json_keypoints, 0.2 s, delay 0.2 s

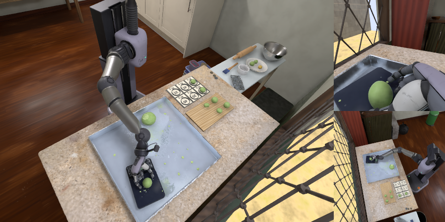R 593 -616 59, 73 -19 -66, -25 -97 0, 38, tips 12 4 105, 12 74 105, 5 36 62, -8 34 56. Base. Camera 701 -772 863, -24 54 -81, 85 52 10
{"arm": {"points": [505.3, -593.3, 137.3, 600.2, -587.9, 58.5, 585.6, -644.2, 58.5], "thumb": [12.4, 4.5, 104.6], "index": [12.3, 74.3, 105.3], "middle": [5.3, 36.1, 62.0], "ring": [-8.4, 33.7, 55.6]}, "base": [0.0, 0.0, 0.000]}

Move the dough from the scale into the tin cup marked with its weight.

{"arm": {"points": [510.4, -595.0, 132.0, 603.1, -597.9, 53.2, 592.7, -637.9, 53.2], "thumb": [12.4, 13.7, 104.7], "index": [12.2, 60.6, 105.4], "middle": [5.3, 36.2, 62.1], "ring": [-8.4, 33.7, 55.9]}}
